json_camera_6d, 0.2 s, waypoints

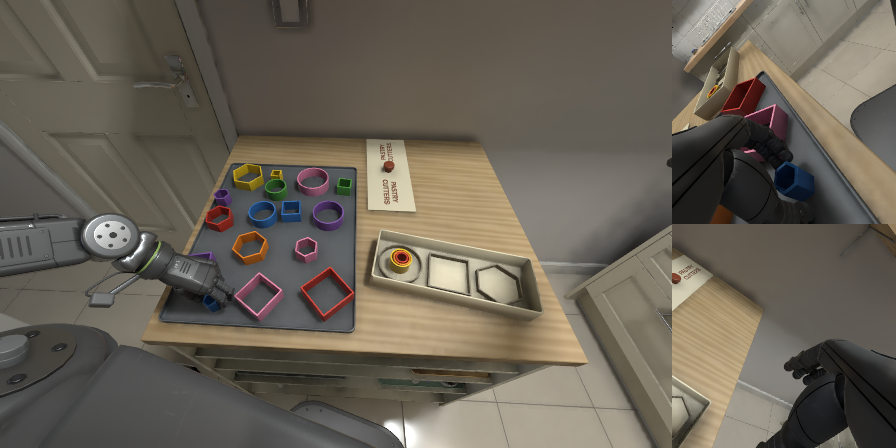R 410 -42 303, 0 64 77, 32 -73 60, 81, tips 13 -10 103, 18 89 104, 3 90 105, -11 90 102, -24 88 86. L -244 147 526, 0 63 77, -100 -5 4, 40, tips 13 -13 105, 20 -65 105, 6 -66 105, -8 -34 56, -17 -33 50. Base. Head 18 51. Camera 529, 0 -63 -77
{"right": {"position": [0.410, -0.042, 0.303], "rotation": [-0.949, -0.244, 0.200, 0.315, -0.732, 0.604], "gripper": 0.081, "thumb": [0.013, -0.010, 0.103], "index": [0.018, 0.089, 0.104], "middle": [0.003, 0.090, 0.105], "ring": [-0.011, 0.090, 0.102], "little": [-0.024, 0.088, 0.086]}, "left": {"position": [-0.244, 0.147, 0.526], "rotation": [-0.061, 0.771, -0.633, -0.998, -0.049, 0.037], "gripper": 0.040, "thumb": [0.013, -0.013, 0.105], "index": [0.020, -0.065, 0.105], "middle": [0.006, -0.066, 0.105], "ring": [-0.008, -0.034, 0.056], "little": [-0.017, -0.033, 0.050]}, "base": [0.000, 0.000, 0.000], "head": [0.321, 0.883]}

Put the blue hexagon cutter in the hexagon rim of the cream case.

{"right": {"position": [0.410, -0.042, 0.303], "rotation": [-0.949, -0.244, 0.199, 0.315, -0.733, 0.603], "gripper": 0.081, "thumb": [0.013, -0.010, 0.103], "index": [0.018, 0.089, 0.104], "middle": [0.003, 0.090, 0.105], "ring": [-0.011, 0.090, 0.102], "little": [-0.024, 0.088, 0.086]}, "left": {"position": [-0.243, 0.147, 0.526], "rotation": [-0.061, 0.771, -0.633, -0.998, -0.049, 0.037], "gripper": 0.038, "thumb": [0.013, -0.015, 0.105], "index": [0.020, -0.065, 0.105], "middle": [0.005, -0.064, 0.105], "ring": [-0.008, -0.034, 0.056], "little": [-0.018, -0.033, 0.050]}, "base": [0.000, 0.000, 0.000], "head": [0.321, 0.883]}
